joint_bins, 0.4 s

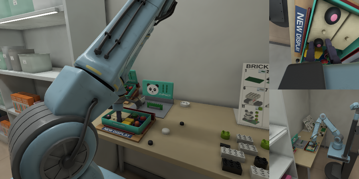R joints 19 44 49 131 -75 41 -50, 419 124 45, 0 0 -100, 87 50 0, 28. Torso joints 523. Base. Camera -58 -221 367, 84 46 -30, 47 -88 -3

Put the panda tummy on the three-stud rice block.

132 125 132 128 133 131 122 98 128 128 128 128
